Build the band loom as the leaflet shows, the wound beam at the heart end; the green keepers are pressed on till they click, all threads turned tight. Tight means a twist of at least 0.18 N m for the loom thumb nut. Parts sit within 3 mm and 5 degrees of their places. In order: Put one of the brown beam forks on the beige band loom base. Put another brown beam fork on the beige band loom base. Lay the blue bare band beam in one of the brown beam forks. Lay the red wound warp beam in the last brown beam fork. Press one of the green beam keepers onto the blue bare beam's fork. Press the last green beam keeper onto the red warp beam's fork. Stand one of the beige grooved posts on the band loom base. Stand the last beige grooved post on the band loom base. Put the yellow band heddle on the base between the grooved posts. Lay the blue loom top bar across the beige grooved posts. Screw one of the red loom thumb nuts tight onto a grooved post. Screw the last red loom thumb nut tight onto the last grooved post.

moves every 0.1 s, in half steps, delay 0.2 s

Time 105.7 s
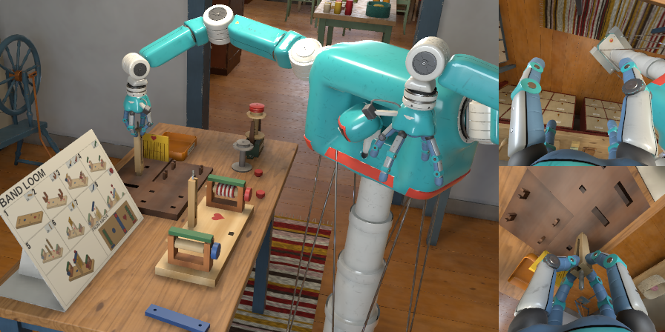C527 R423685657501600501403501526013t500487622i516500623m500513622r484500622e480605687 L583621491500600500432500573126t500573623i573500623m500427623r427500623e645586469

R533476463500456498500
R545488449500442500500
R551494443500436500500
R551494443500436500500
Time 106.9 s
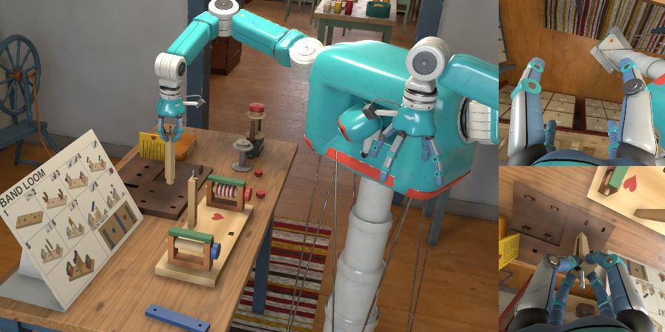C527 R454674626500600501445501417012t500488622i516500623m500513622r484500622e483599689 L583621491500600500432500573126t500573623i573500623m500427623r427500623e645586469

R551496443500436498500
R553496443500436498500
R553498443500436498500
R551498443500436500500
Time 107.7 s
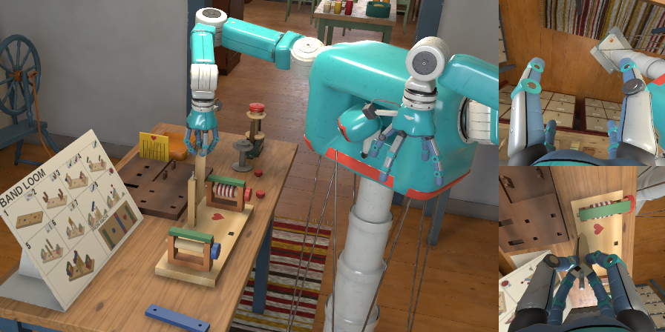C527 R479672601500600500539501408012t500488622i516500623m500513622r484500622e474604675 L583621491500600500432500573126t500573623i573500623m500427623r427500623e645586469

R551508443500436500500e476518407
R551512445500436500500e482516400
R551514445500438500500
R547514451500442498500
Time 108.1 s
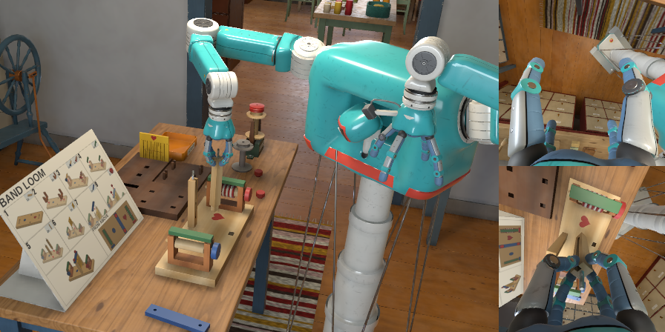C527 R491673588500600500578500437012t500488622i516500623m500513622r484500622e469609661 L583621491500600500432500573126t500573623i573500623m500427623r427500623e645586469

R533514463500456498500
R520516476500472500500
R508516490500488500500
R500516498
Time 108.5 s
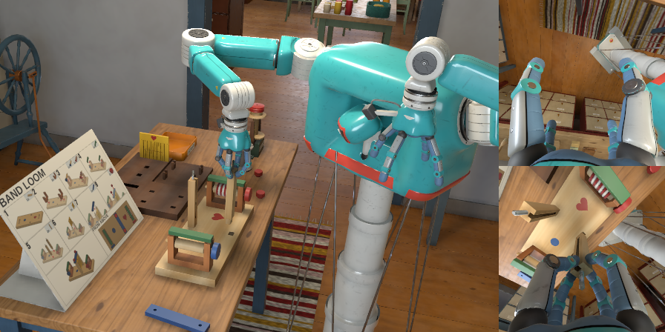C527 R500675579500600500595500469012t500488622i516500623m500513622r484500622e467613646 L583621491500600500432500573126t500573623i573500623m500427623r427500623e645586469

R496514500
R496510500
R496508500
hold
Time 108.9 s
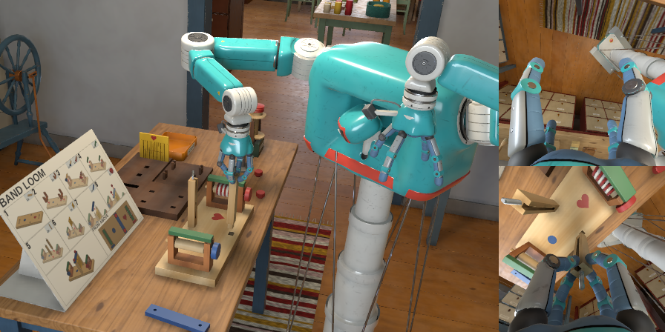C527 R501678578500600500597500474012t500488622i516500623m500513622r484500622e467615644 L583621491500600500432500573126t500573623i573500623m500427623r427500623e645586469

R496504502
hold
hold
hold
R498512500500498498500
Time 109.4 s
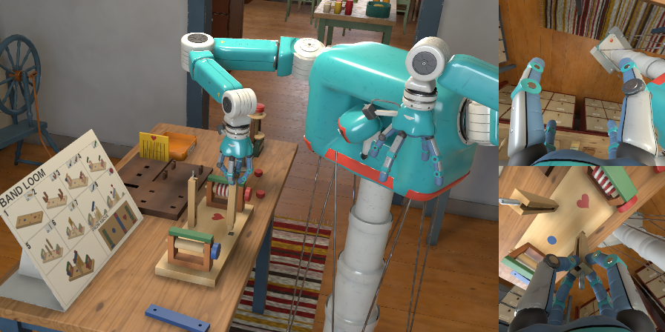C527 R501679578500600500597500474012t500488622i516500623m500513622r484500622e467615644 L583621491500600500432500573126t500573623i573500623m500427623r427500623e645586469

R498522502502498496500
R496524502502498498500
R496522502
R496524500
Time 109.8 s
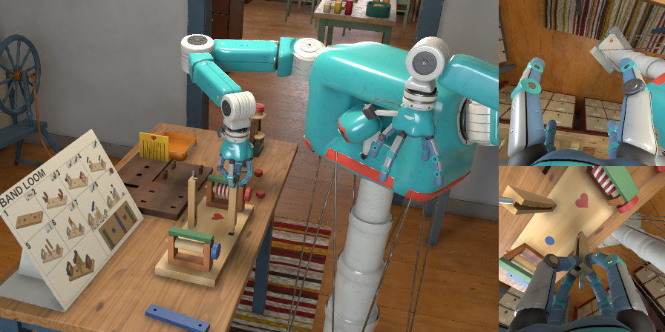C527 R501682578502600501597499475012t500488622i516500623m500513622r484500622e467616644 L583621491500600500432500573126t500573623i573500623m500427623r427500623e645586469

R496526500
R496526500
R498522502
R498514502
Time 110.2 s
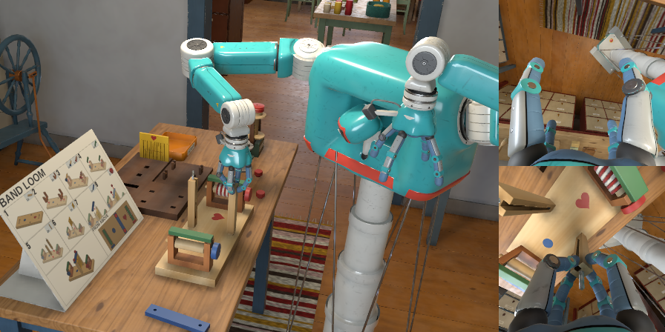C527 R501687578501600501597499475012t500488622i516500623m500513622r484500622e467619643 L583621491500600500432500573126t500573623i573500623m500427623r427500623e645586469

hold
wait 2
Rt500511494i480500488m500481489r520500489
Rt500502498i490500494m500492495r509500495
Rt500492501i503500500m500505500r497500500
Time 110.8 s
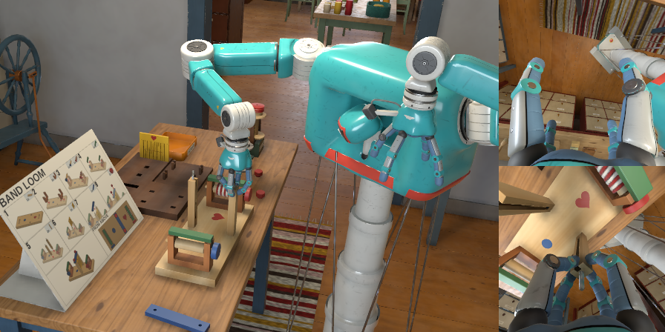C527 R501688578501600501597499475012t500488621i515500623m500513622r484500622e467620643 L583621491500600500432500573126t500573623i573500623m500427623r427500623e645586469

Rt500489502i508500501m500510501r492500501
Rt500489502i509500501m500511502r492500501
Rr493500501
Rt500498500i503500500m500504500r497500500
Rm500501500r499500500
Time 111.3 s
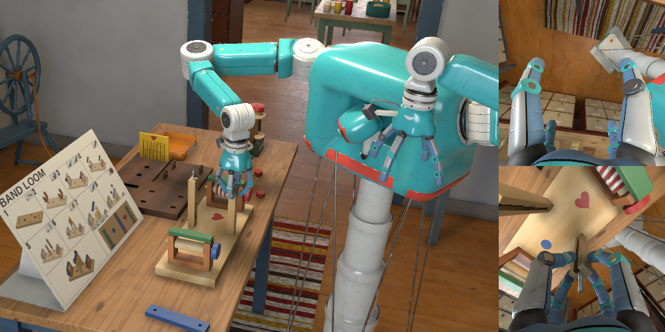C527 R501689578501600501597499475029t500478623i521500623m500521623r478500623e467621643 L582621491500600500432500573126t500573623i573500623m500427623r427500623e645586469

R496494500t500501500i499500500r501500500
R496482500
R496460500
R496438502
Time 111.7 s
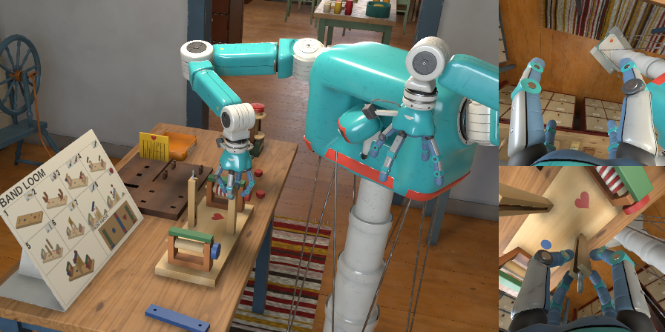C527 R501688578501600501597499475035t500476623i524500623m500524623r475500623e467621643 L583621491500600500432500573126t500573623i573500623m500427623r427500623e645586469

R486434518500504498500
R467442547500510498500
R450464573500514500500
R442494587500518500500e512468584
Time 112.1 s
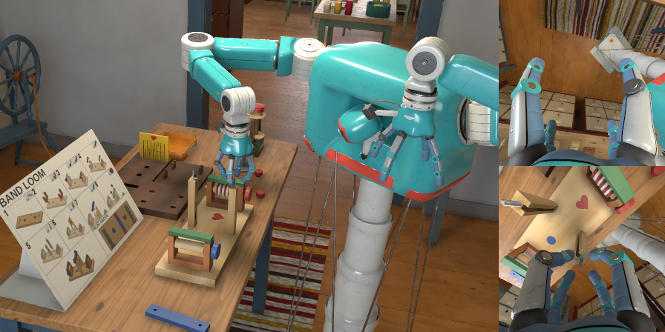C527 R500677579501600501597499474035t500476623i524500623m500524623r476500623e467614646 L583621491500600500432500573126t500573623i573500623m500427623r427500623e645586469

R440516591500518500500
R438522591500518500500
R436524591500520500500
R436522591500520500500
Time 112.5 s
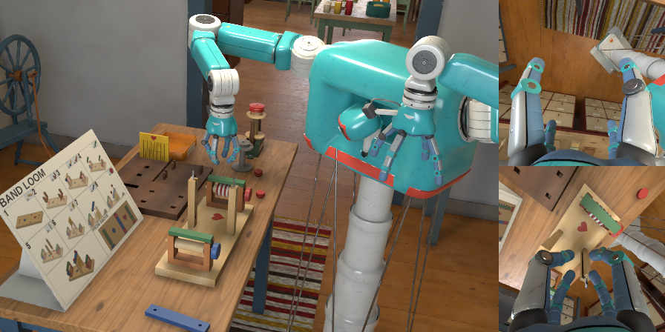C527 R490673597501600501593499462035t500476623i524500623m500524623r476500623e471606668 L583621492500600500432500573126t500573623i573500623m500427623r427500623e645585469

R438524591500518500500
R438524593500518500500
R438524591500518500500
R438522589500518500500
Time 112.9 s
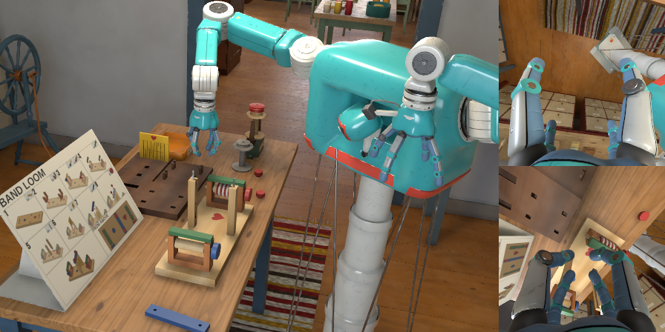C527 R477678617501600500586499449035t500476623i524500623m500524623r476500623e480600686 L583621491500600500432500573126t500573623i573500623m500427623r427500623e645585469

R440522589500518500500
R440522591500520500500
R438524591500520500500
R438524591500518500500
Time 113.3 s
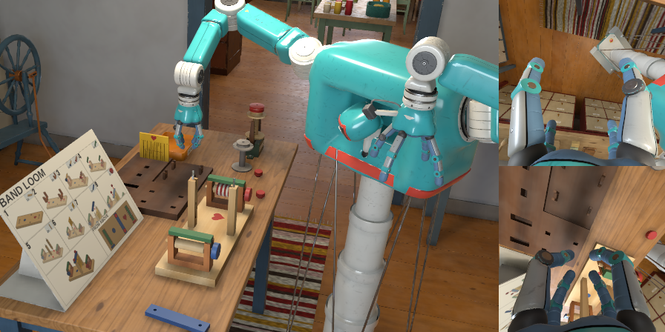C527 R465681634501600500579500439035t500476623i524500623m500524623r476500623e489595695 L583621491500600500432500573126t500573623i573500623m500427623r427500623e645585469

R438522591500518500500
R440522591500518500500
R440522591500518500500
R440524587500518500500
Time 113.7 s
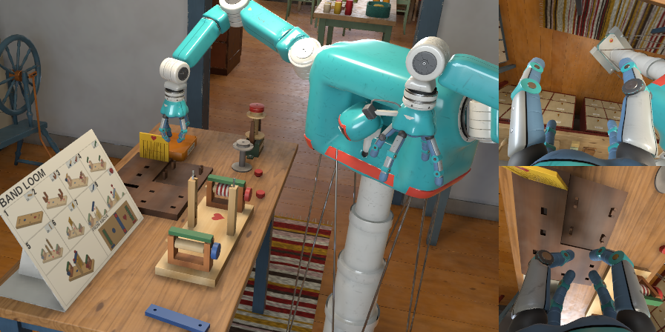C527 R451686656500600500568500427035t500476623i524500623m500524623r476500623e492593698 L583621491500600500432500573126t500573623i573500623m500427623r427500623e645585469

R442524583502518500500
R444524579502516500500
R453522567500514500500
R463518551500510500500
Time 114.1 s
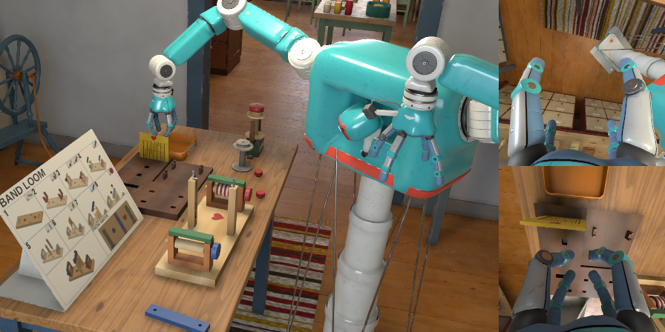C527 R439691675500600500558500418035t500476623i524500623m500524623r476500623e491596698 L583621491500600500432500573126t500573623i573500623m500427623r427500623e645585469

R475512534500506500500
R486506520502504500500
R492504510
hold
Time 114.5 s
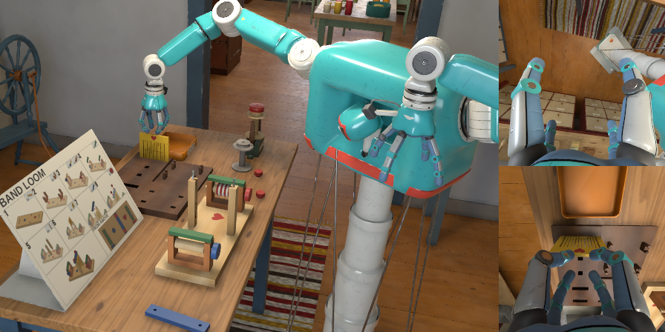C527 R432694686500600500552500414035t500476623i524500623m500524623r476500623e488601696 L583621491500600500432500573126t500573623i573500623m500427623r427500623e645585469

R494504502
hold
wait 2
R494520502t500504500i497500500m500496500r504500500
R494538500500500498500t500504498i494500498m500494498r506500498
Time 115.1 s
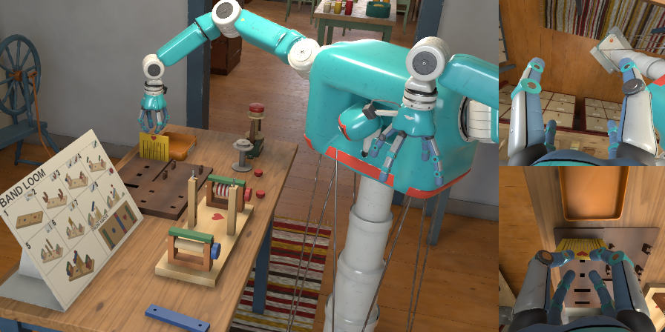C527 R431694688500600501550501414035t500476623i524500623m500524623r476500623e488601696 L583621491500600500432500573126t500573623i573500623m500427623r427500623e645585469

R496544500t500503500i497500500m500497500r503500500
R494538502t500505498i493500497m500493497r507500497
R494524502t500510496i486500494m500486494r514500494
Rt500502499i496500499m500496499r504500499
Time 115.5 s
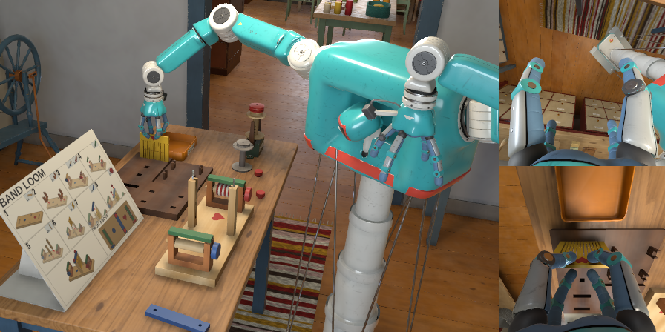C527 R431700687501600501550500414027t500480622i520500622m500520622r480500622e486605695 L583621491500600500432500573126t500573623i573500623m500427623r427500623e645585469

Rt500496502i505500503m500505503r495500503
Ri509500504m500509504r490500504
Rt500500502i502500503m500502503r498500503
Rt500504501i497500501m500497501r503500501
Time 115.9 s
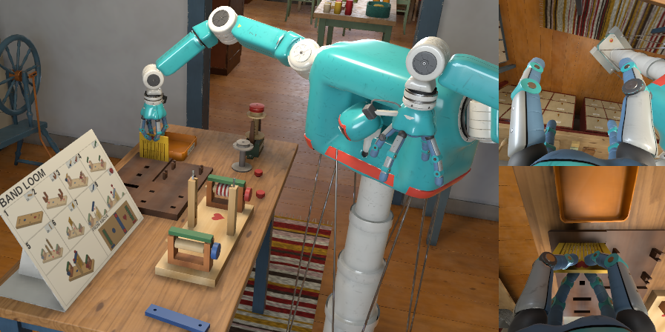C527 R431703687501600501550500414021t500482622i516500622m500516622r484500622e485607695 L583621491500600500432500573126t500573623i573500623m500427623r427500623e645585469

Rt500505500i495500500m500495500r505500500
Rt500505500i494500500m500494500r506500500
Rt500505500i494500500m500494500r506500500
Rt500505500i494500500m500494500r506500500
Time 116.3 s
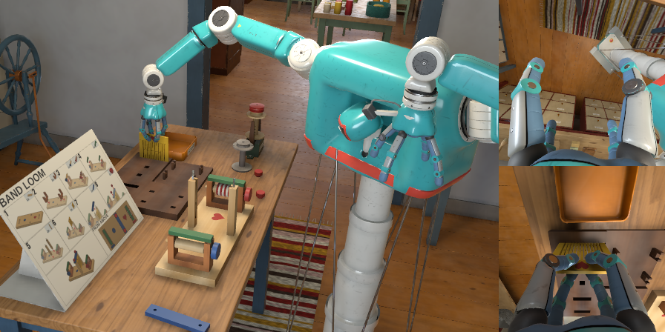C527 R431702687500600501550500414019t500484623i516500624m500516624r484500624e485607695 L583621491500600500432500573126t500573623i573500623m500427623r427500623e645585469

Rt500502500i498500499m500498499r502500499
Rt500515491i478500485m500478485r523500485
Rt500526479i464500466m500464466r537500466
R496496502t500527477i463500464m500463464r537500463
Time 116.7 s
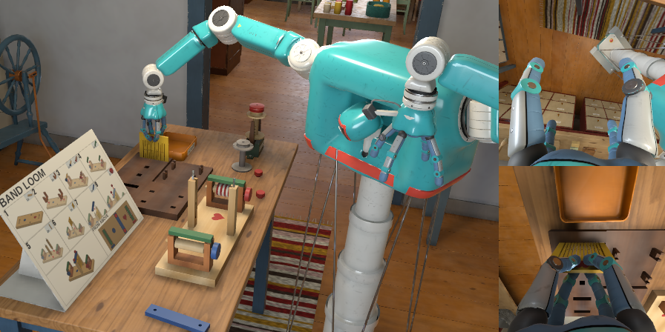C527 R431702687500600501550500414010t500488624i512500624m500512624r488500624e485607695 L583621491500600500432500573126t500573623i573500623m500427623r427500623e645585469

R496488502t500525479i464500466m500465467r536500466
R494478504500500498500t500526477i463500462m500463462r537500461
R496472502t500527476i461500459m500462460r539500459
R504462488t500527475i461500458m500461458r539500457
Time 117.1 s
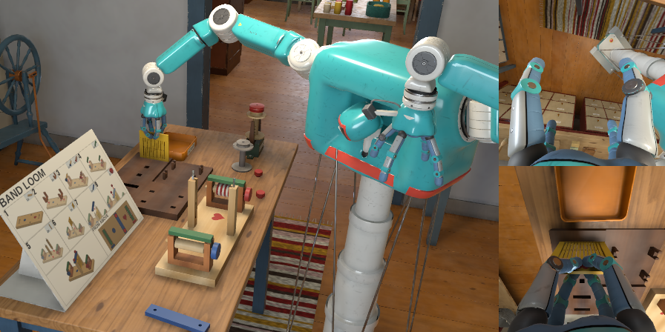C527 R432700687501600500551500414005t500491621i510500622m500510622r491500622e486606695 L583621491500600500432500573126t500573623i573500623m500427623r427500623e645585469

R515454466t500528475i460500457m500460457r539500456
R527454441i460500456m500460456
R538458421t500528474i460500454m500460454r540500454
R542462413
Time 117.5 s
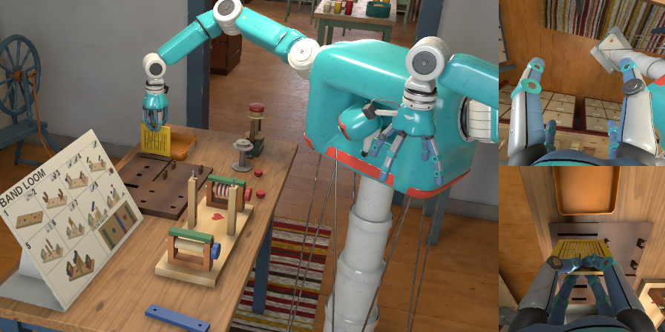C527 R434691682501600501550500414005t500492621i510500622m500510622r491500622e489600697 L583621491500600500432500573126t500573623i573500623m500427623r427500623e645585469

R542462413498500500500
R542462413
R544462411
R544462413
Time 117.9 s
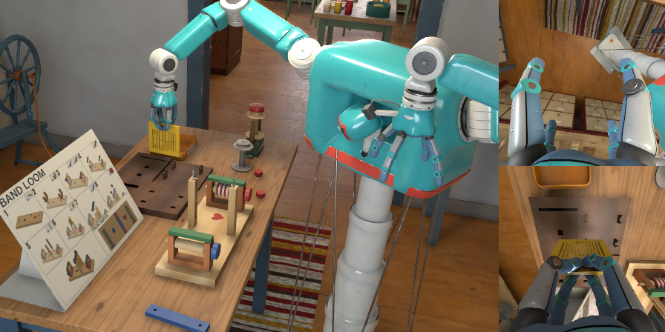C527 R444682663500600500551500414004t500492621i510500622m500510622r491500622e493592699 L583621491500600500432500573126t500573623i573500623m500427623r427500623e645585469

R542462411
R542462411
R544462411
R544462413
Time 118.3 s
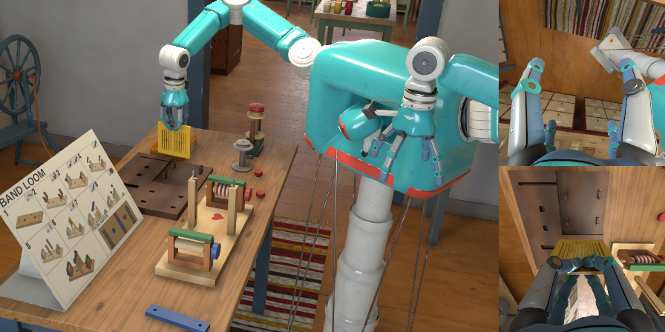C527 R455673643500600500551500414004t500492621i510500622m500510622r491500622e492591698 L583621491500600500432500573126t500573623i573500623m500427623r427500623e645585469

R544462413500502500500
R544462411
R542462411e449522439
R544462413
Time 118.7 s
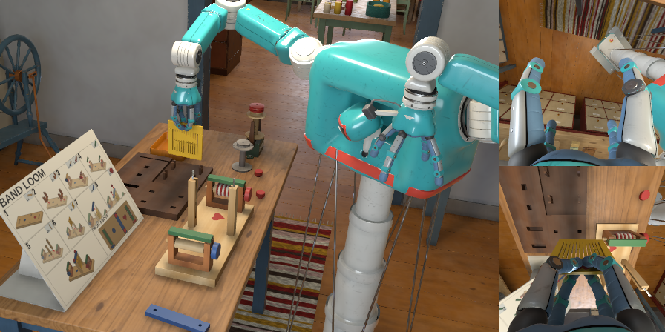C527 R465664624500600500550501413004t500492621i510500622m500510622r491500622e487594693 L583621491500600500432500573126t500573623i573500623m500427623r427500623e645585469

R544462411
R544462411
R544462411
R544468413
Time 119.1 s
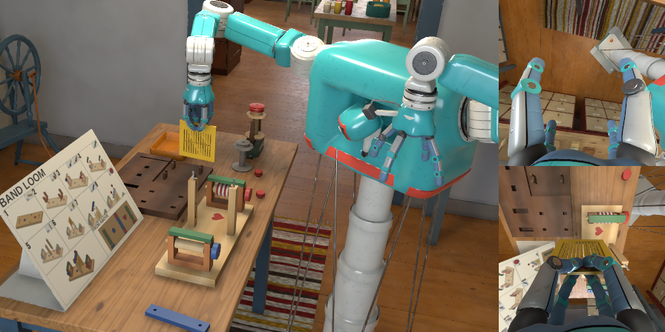C527 R475655604500600500550500413004t500492621i510500622m500510622r491500622e477599681 L583621491500600500432500573126t500573623i573500623m500427623r427500623e645585469

R542476419
R531492439
R519504458
R506512480
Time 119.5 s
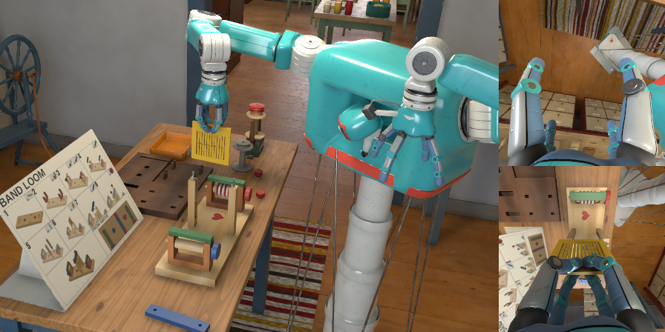C527 R485648586500600500550500413004t500492621i510500622m500510622r491500622e470602661 L583621491500600500432500573126t500573623i573500623m500427623r427500623e645585469

R498514496
R496514502
R496512502
R496510500t500528475i460501453m500460453r540501453
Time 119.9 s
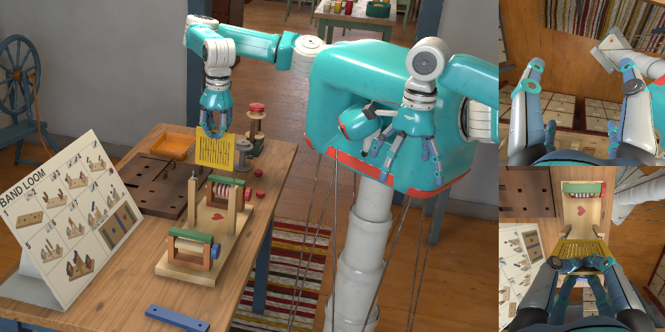C527 R487650582500600500550500413004t500492621i510500622m500510622r491500622e468604654 L583621491500600500432500573126t500573623i573500623m500427623r427500623e645585469

hold
R496504500
hold
R496504502
hold
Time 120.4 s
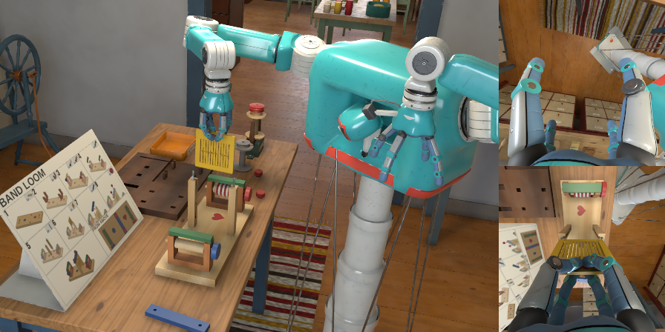C527 R487651582500600500550500413004t500492621i510500622m500510622r491500622e468604654 L583621491500600500432500573126t500573623i573500623m500427623r427500623e645585469

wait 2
R496496500496500500500
R494492500494498500500
R494492502494498498500
R494498502494498498500
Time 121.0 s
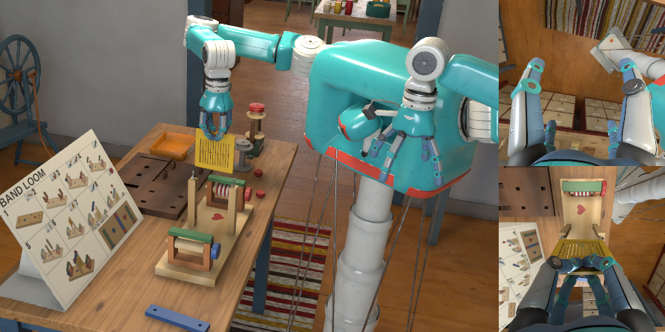C527 R487651582500600498550499414004t500492621i510500622m500510622r491500622e468604655 L583621491500600500432500573126t500573623i573500623m500427623r427500623e645585469

R496516500496500498500
R496532500
R496534500
R496528500t500527476i460501453r540501453e496502476
